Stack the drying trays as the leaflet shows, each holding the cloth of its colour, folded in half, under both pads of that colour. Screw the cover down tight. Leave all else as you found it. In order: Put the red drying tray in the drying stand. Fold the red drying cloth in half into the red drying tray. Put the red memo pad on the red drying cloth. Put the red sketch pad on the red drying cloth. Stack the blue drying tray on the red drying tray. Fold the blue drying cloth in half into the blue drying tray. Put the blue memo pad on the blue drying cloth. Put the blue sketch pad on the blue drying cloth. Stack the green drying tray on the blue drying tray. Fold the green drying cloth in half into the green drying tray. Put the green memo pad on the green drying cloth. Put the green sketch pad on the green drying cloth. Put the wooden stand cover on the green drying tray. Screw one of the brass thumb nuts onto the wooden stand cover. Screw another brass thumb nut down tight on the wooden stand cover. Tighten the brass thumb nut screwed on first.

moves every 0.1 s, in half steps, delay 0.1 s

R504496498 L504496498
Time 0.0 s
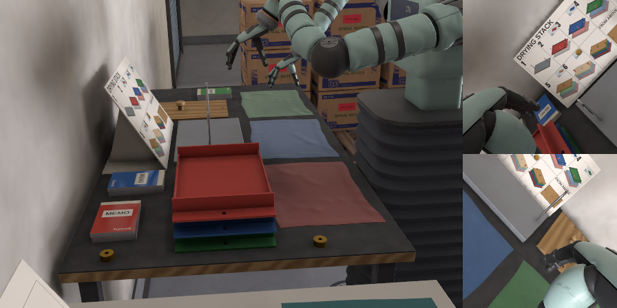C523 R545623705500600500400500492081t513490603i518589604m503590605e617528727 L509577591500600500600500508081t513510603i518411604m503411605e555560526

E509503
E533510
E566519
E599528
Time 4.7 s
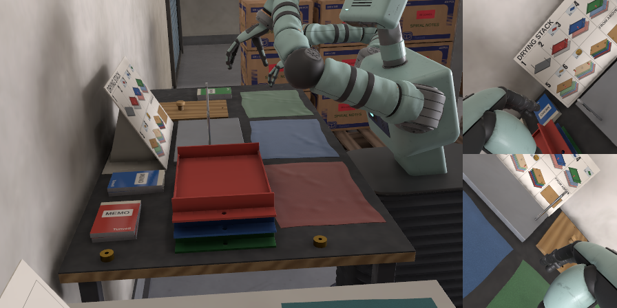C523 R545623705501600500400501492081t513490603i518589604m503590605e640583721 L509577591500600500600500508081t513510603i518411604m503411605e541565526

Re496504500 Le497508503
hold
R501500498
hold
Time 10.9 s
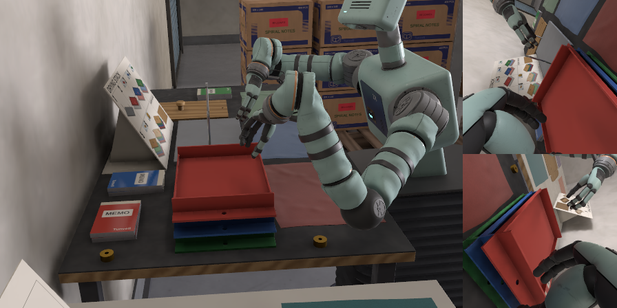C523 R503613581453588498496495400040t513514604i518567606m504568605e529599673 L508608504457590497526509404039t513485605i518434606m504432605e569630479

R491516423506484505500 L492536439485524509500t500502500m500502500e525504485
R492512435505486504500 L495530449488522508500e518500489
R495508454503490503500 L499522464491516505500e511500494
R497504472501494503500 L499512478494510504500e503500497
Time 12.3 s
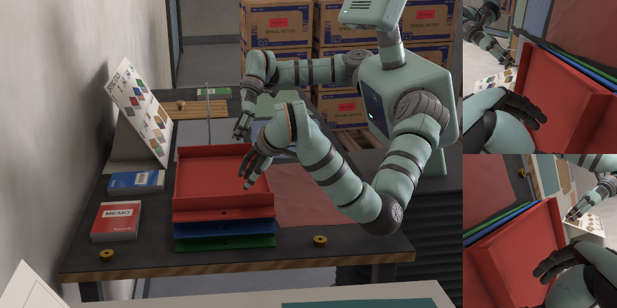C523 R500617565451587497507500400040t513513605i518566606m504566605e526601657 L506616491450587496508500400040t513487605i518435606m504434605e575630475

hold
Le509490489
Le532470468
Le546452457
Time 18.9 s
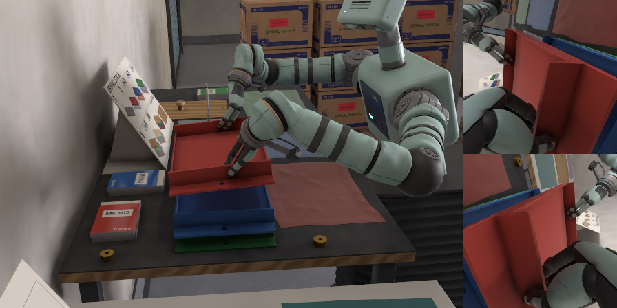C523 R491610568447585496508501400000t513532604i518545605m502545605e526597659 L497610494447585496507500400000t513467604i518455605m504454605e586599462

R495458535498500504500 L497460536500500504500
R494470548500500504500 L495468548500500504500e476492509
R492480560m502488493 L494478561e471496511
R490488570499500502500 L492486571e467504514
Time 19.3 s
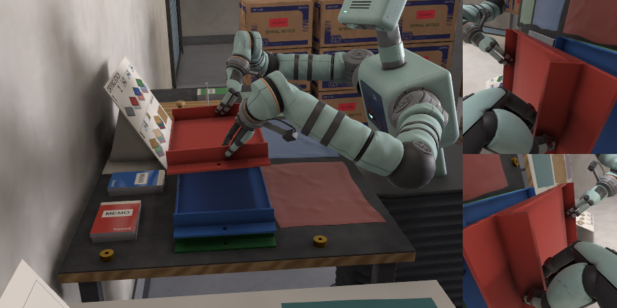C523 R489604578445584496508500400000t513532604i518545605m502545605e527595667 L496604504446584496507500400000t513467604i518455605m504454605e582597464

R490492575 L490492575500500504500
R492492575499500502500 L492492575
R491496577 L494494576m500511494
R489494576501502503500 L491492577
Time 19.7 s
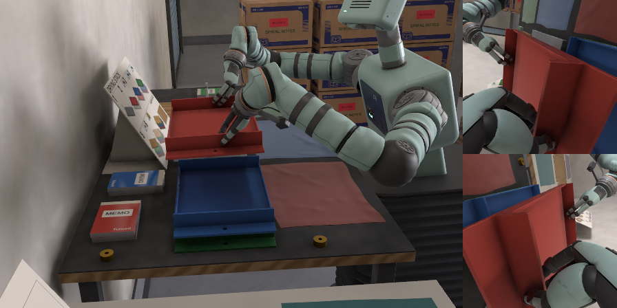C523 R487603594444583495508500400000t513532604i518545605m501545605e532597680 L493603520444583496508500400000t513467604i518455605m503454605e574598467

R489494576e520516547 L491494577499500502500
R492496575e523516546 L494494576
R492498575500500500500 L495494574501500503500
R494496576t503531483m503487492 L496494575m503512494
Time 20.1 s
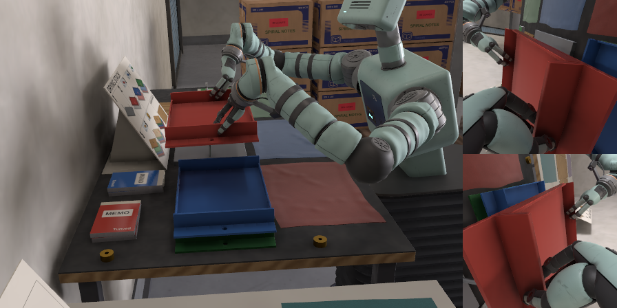C523 R485603611444582496508500400000t513532604i518545605m501545605e538599691 L491603537444582496508500400000t512467604i517455605m501455605e564598473

R496496577 L497496578
R496496577 L496496577
R495498574m499489494 L496496575
R495498574 L497496573
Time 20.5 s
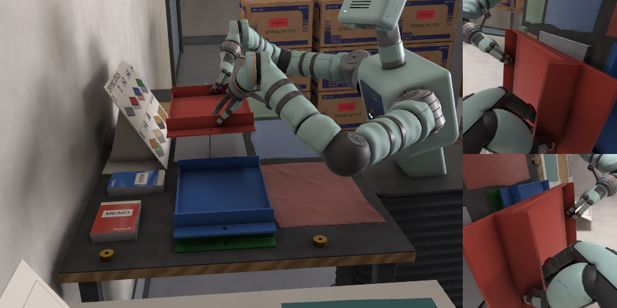C523 R483603628444582496508500400000t514532604i519545605m505545605e545599701 L490603554444582496508500400000t512468604i517455605m501455605e555597482

R495496574 L495494573
R495496574m502487493 L495494574t504471484m504512493
R495496574 L496496575
R495496574 L497496573
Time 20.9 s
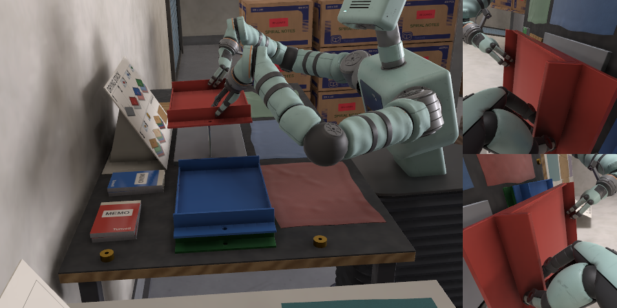C523 R482603645444583496508500400000t513532604i518544605m501545605e553599709 L488603571444582496508500400000t512468604i517455605m501455605e546596493

R495496573m504487492 L497496573
R495498573 L496496571
R495498573 L496496571
R495496573 L496496571
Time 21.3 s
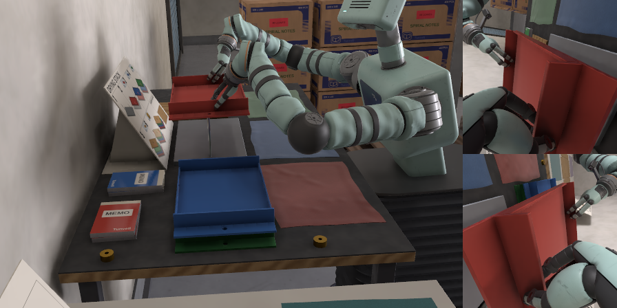C523 R480604661444583495508500400000t513532604i518544605m501545605e559599713 L487604588444582496508500400000t512468604i517455605m501455605e540594506

R496496566 L497496565
R498498558 L498498556m503513492
R499500550i498481490m504486492 L498498548
R500500539 L500500539t503471484m502512493
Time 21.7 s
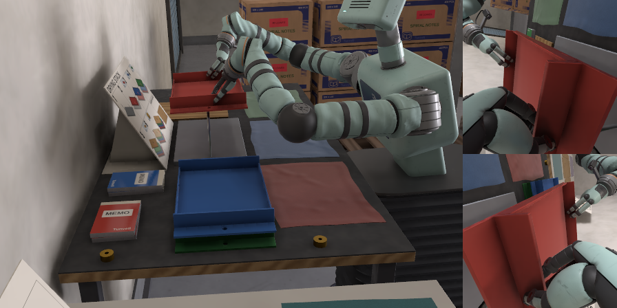C523 R479605675444583495508500400000t513532604i518544605m501545605e563599716 L486604601444583496508500400000t513467604i518455605m506455605e536593517

R500500529 L500500529m498509495
R501498522501502503500 L502500521
R502498514 L503500512m500511494
R503498508 L504498506
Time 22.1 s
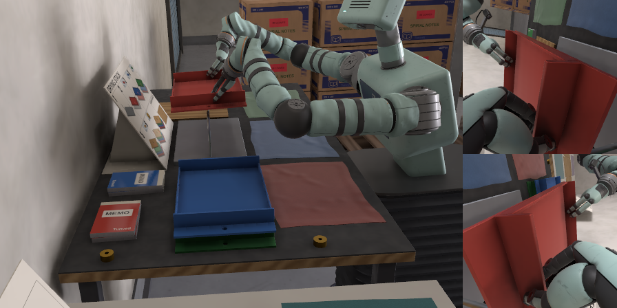C523 R479606681443582496508500400000t513532604i517544605m502545605e564599716 L485605607443582496508500400000t513467604i518455605m503455605e535593522

L504496502
R504494500
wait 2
E498499
E482494
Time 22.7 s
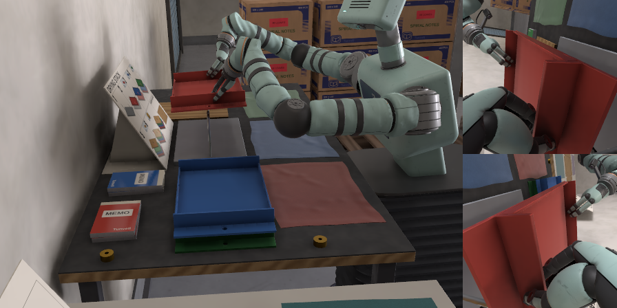C523 R479606682443582496508501400000t513532604i517545605m502545605e564599717 L485605608443582496508500400000t513467604i518455605m503455605e535593523

E452485
E419475
E395468
E388466
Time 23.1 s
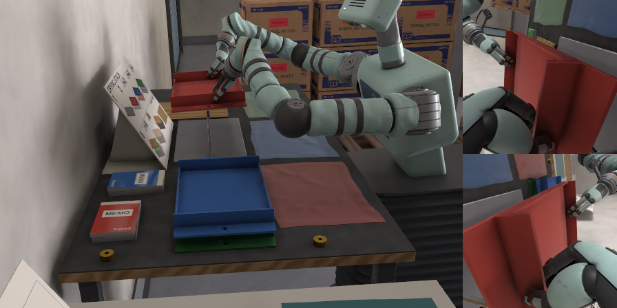C523 R479606682443582496508501400000t513532604i517545605m502545605e564599717 L485605608443582496508500400000t513467604i518455605m503455605e535593523

E402470
E433479
Rt503531483i499482490m502485490
Lm501512493
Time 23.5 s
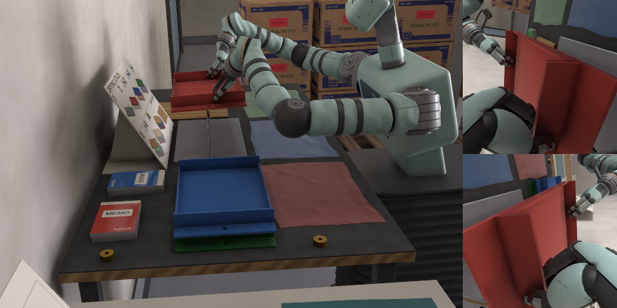C523 R479606682443582496508501400000t513532604i517545605m503545605e564599717 L485605608443582496508500400000t513467604i518455605m503455605e535593523

Rt502531483i499481490m502486491
R504494499500500500500m500488493
Lt503471484m498510494
Rm502486491
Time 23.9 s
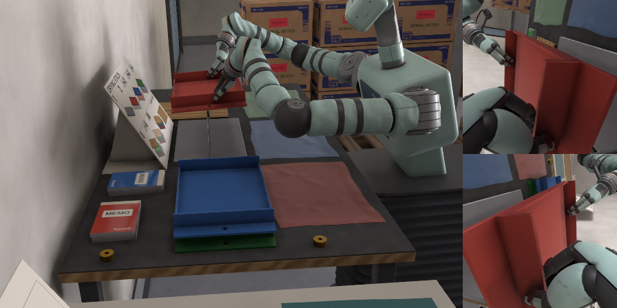C523 R479606682443582496508500400000t512532604i517545605m501545605e564599716 L485605608443582496508500400000t513467604i518455605m505455605e535593523

Rm503484490
R503496497 L503496497t504471484m502513492
R505498497500502502500m501486491 L503498495500502502500
R507500496499502504500m501487492 L503500495501502504500
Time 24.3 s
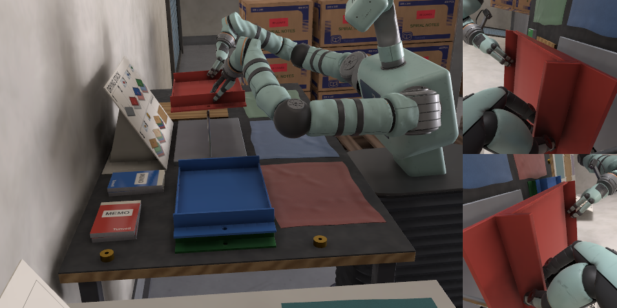C523 R479606681443582496507500400000t512532604i517545605m504545605e564599717 L485606608443582496507501400000t512467604i517455605m501455605e535594522

R509500496499502506500 L503502493499502506500
R507500496501502506500 L503502493
R505498497501502504500t503531483m503485490 L503500495501500504500
R505496497 L503498495501500504500t504471484m504514492
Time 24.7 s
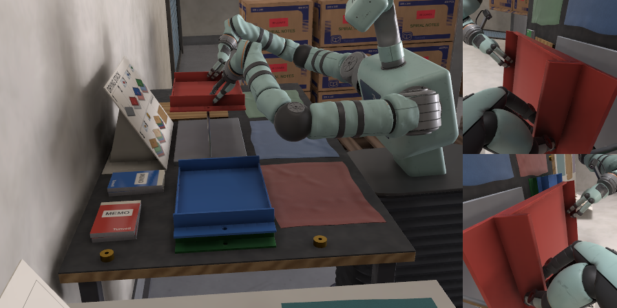C523 R479607681440580497506501400000t512532604i517545605m501545605e567600718 L485607607440580497506501400000t512467604i517455605m501455605e535595521

R506496499500500502500
Rm502486491 L503494497
Li499520489m502513492
hold
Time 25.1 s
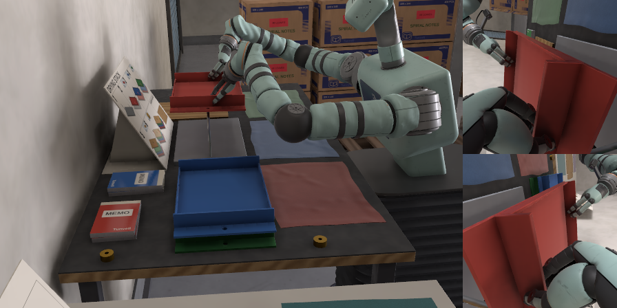C523 R480607681440580497506501400000t512532604i517545605m503545605e567600718 L485607607440580497506501400000t513467604i517455605m503455605e535595521

R503496497 L503496497t503471484m501512493
R503498497m501487492 L503498497m499510495
R504500499 L503500497
R504500499 L503502497
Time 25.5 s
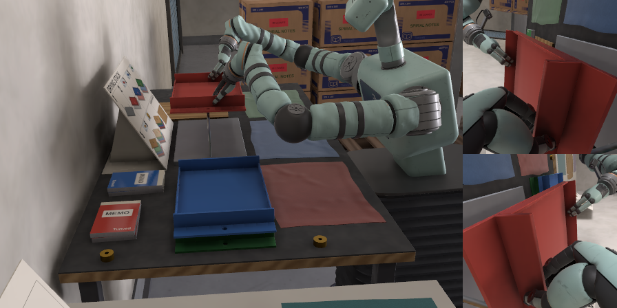C523 R480608681440580497506501400000t512532604i517545605m503545605e567601718 L485608607440580497506501400000t513467604i517455605m505454605e535596521

R503502497 L503504497
R503502497 L503504497
R504502499 L503502497
R504502499 L503502497
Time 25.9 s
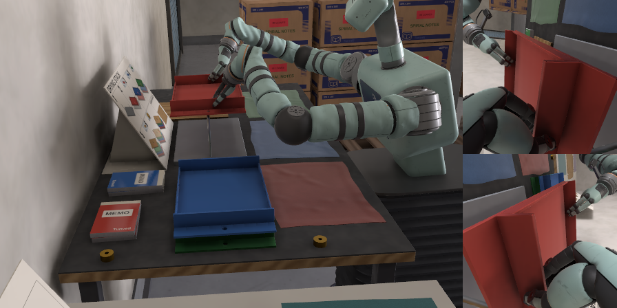C523 R479610681440580497506501400000t512532604i517545605m503545605e567601718 L485610607440580497506501400000t513467604i517455605m506454605e535597521

R504502499 L503502497
R504502499 L505502497
R504502499 L505504497
R504504499 L503504497
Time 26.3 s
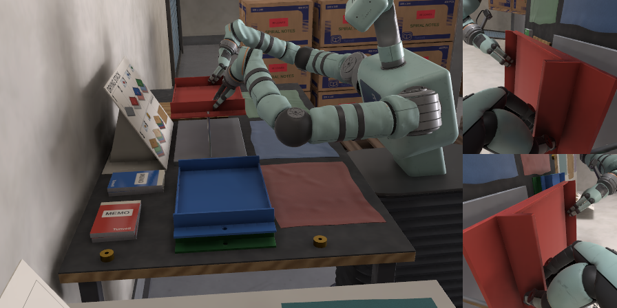C523 R479611681440580497506501400000t512533604i517545605m503545605e568602718 L485611607440580497506501400000t513467604i517455605m506454605e535598520

R504502499 L503502497
R504500499 L503500497
hold
hold
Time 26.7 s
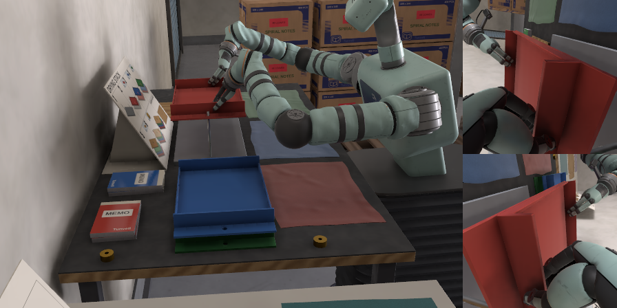C523 R479613681440580497506501400000t512533604i517545605m503545605e568603718 L485612607440580497506501400000t513467604i517455605m506454605e536599520

hold
R504498499 L503500497
R504504499 L503504497
R504506499 L506506499t504471484i499519490m499511494
R504506499 L506506499
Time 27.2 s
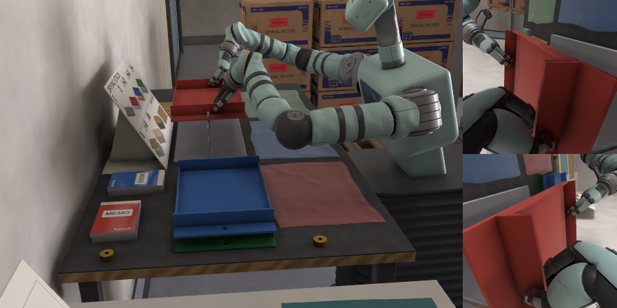C523 R479614681440580497506501400000t512533604i517545605m503545605e568604719 L485614607440580497506501400000t513467604i517455605m506454605e536600520

R503506497 L503506497
R503506497 L503506497
R504504499 L503506497
R504504499 L503506497
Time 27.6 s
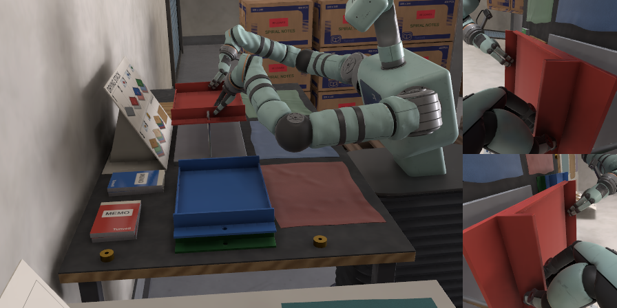C523 R479616681440580497506501400000t512533604i517545605m503545605e569605719 L485616607440580497506501400000t514467604i518455605m507455605e536602520

R504506499 L503506497
R504506499 L503506497
R504506499 L505506497
R506504499 L505506497
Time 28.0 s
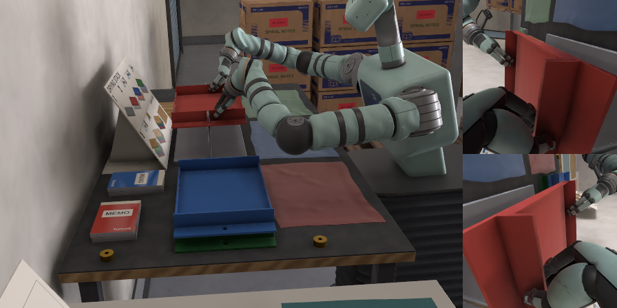C523 R479619681440580497506501400000t512533604i517545605m503545605e569607719 L485619607440580497506501400000t514467604i518455605m507455605e536603520

R505504497 L503506497
R504506499 L503506497
R504506499 L504506499
R504506499 L504506499
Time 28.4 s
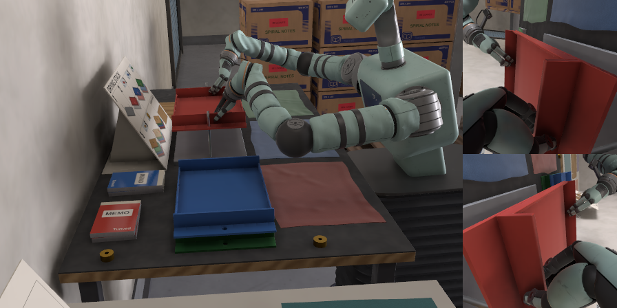C523 R480621681440580497506501400000t512533604i517545605m503545605e570608719 L485621607440580497506501400000t514467604i518455605m507455605e536605519

R503506497 L503506497
R503504497 L503506497
R503504497 L503504497
R504506499 L505506497
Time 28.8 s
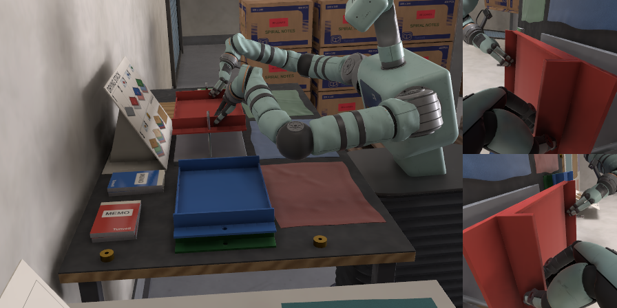C523 R479624681440580497506501400000t512533604i517545605m503545605e570609719 L485624607440580497506501400000t514467604i518455605m507455605e536606519

R504506499 L506506499
R504504499 L504506499
R504504499 L503506497
R503506497 L503506497
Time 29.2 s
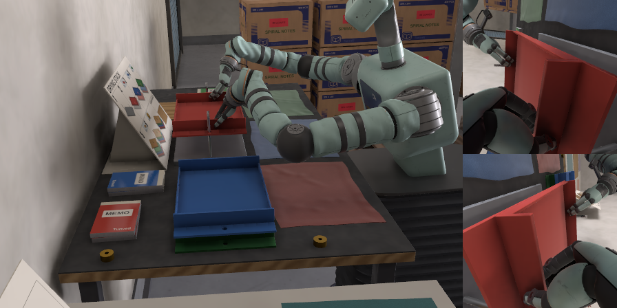C523 R480626681440580497506501400000t512533604i517545605m503545605e570610719 L485626607440580497506501400000t514467604i518455605m507455605e537608519

R503506497 L503506497t504471484m497512493
R504506499 L503506497
R504506499 L504506499
R504504499 L503506497
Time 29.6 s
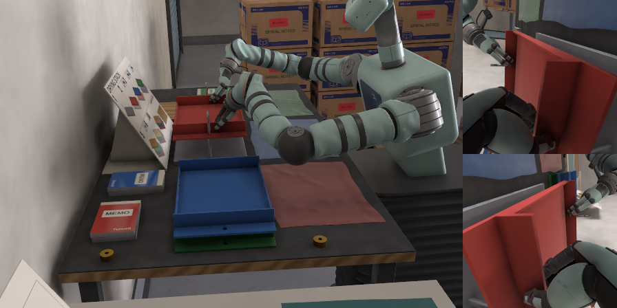C523 R480629681440580497506501400000t512533604i517545605m503545605e571612719 L485629607440580497506501400000t514467604i518455605m506455605e537610519

R503504497 L503506497
R503504497 L503506497
R504506499 L503506497
R504506499 L504506499
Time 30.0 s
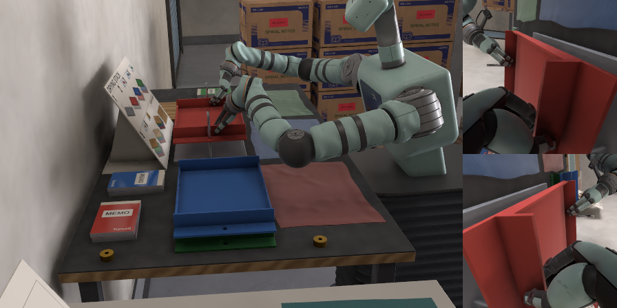C523 R479631681440580497506501400000t512533604i517545605m503545605e571613719 L485631607440580497506501400000t514467604i518455605m506455605e537611519

R504506499 L504506499
R503504497 L503506497
R503504497 L503506497
R503506497 L503504497
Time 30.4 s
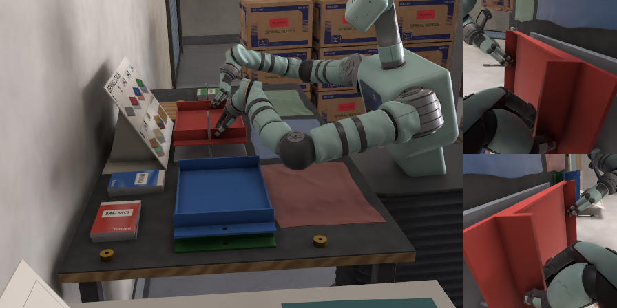C523 R479634681440580497506501400000t512533604i517545605m503545605e571615718 L485634607440580497506501400000t514467604i518455605m506455605e538613519

R504506499 L503504497
R504504499 L504506499
R504504499 L504506499
R504506499 L503506497
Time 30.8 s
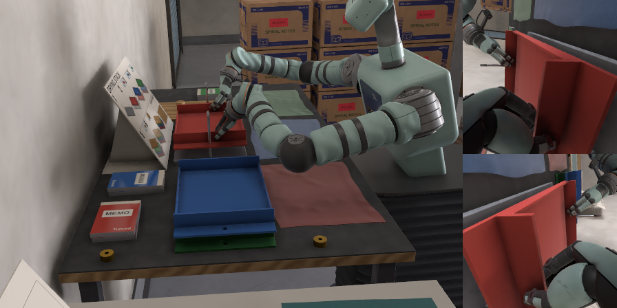C523 R480636681440580497506501400000t512533604i517545605m503545605e572616718 L485636607440580497506501400000t514467604i518455605m506455605e538614519

R503506497 L503506497
R503506497 L503506497
R504504499 L503506497
R504504499t504531483m501486492 L504506499
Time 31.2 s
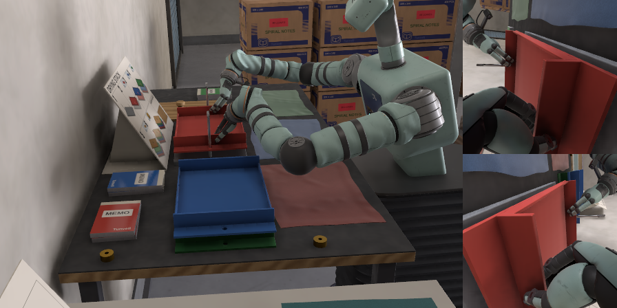C523 R480639681440580497506501400000t512533604i517545605m503545605e572617718 L485638607440580497506501400000t514467604i518455605m506455605e538616519

R504506499 L504506499
R503506497 L503506497
R503506497m500487493 L503506497
R504506499 L503506497
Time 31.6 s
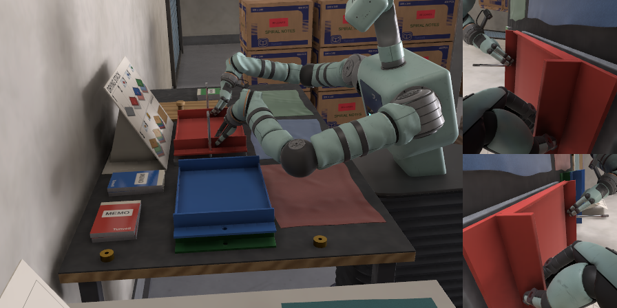C523 R480641681440580497506501400000t513533604i517545605m505545605e572619718 L485641607440580497506501400000t514467604i518455605m506455605e539617519

R504504499 L504506499
R504504499i499481490m502485490 L504506499
R503506497 L503506497
R502506498 L503506497
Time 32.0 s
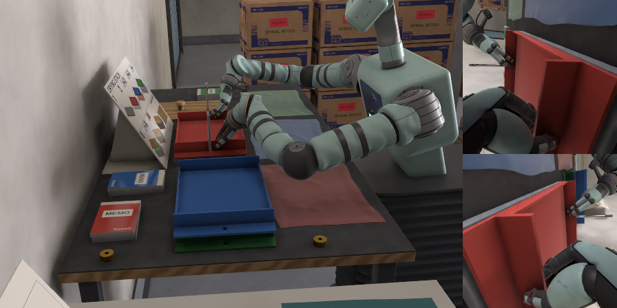C523 R480644681440580497506501400000t513533604i517545605m503545605e573620718 L485644607440580497506501400000t514467604i518455605m506455605e539619519

R502504498m501487492 L503506497
R504500499
R504500499
R502500500i499482491m502485491
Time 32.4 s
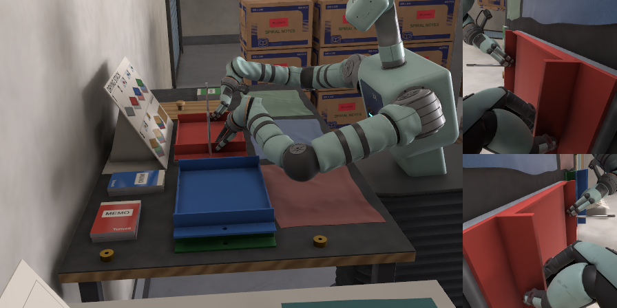C523 R480645681440580497506501400000t512533604i517545605m502545605e573621717 L485645607440580497506501400000t514467604i518455605m506455605e540620519

hold
R502496500 L502496500
Rm501486492
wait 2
R503498497t503528486i499483492m500488493 L502498498t504474487i498516492
Rt501514495i499492497m500494497 Lt502487495i499508497m499505497
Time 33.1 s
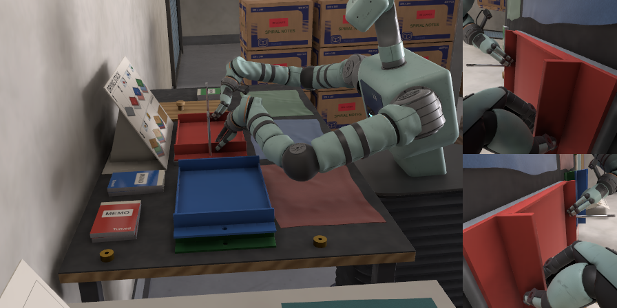C523 R480645681440580497506501400000t513533604i517545605m504545605e573621717 L485645607440580497506501400000t514467604i518455605m506455605e539619519

Rt500499500i500501500m499500500 Lt500501500i499500500m500499500
Rm498501500 Li499499500
Rt500499500i501502500m499502500 Lt500501500i500498500m501499500
Rt500499500i500502500m499502500 Lt500501500i500498500m501498500
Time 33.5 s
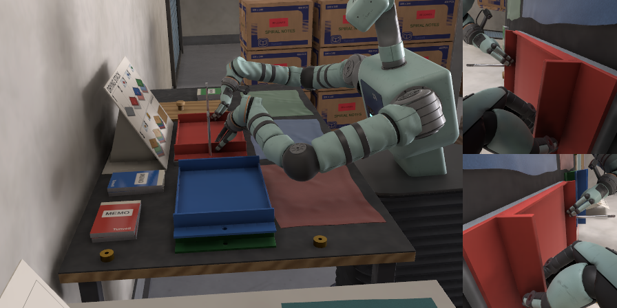C523 R480645681440580497506501400004t512530605i517547605m504547605e573621717 L485645607440580497506501400004t514470604i518453605m506453605e540620519

Rt500497500i500504500m499504500 Lt500503500i500496500m501496500
Rt501491499i500509500m500509500 Lt500510500i500490500m500490500
Rt501490500i500510500m500510500 Lt499510500i500490500m499491500
Rt500493500 Lt499507500m499493500
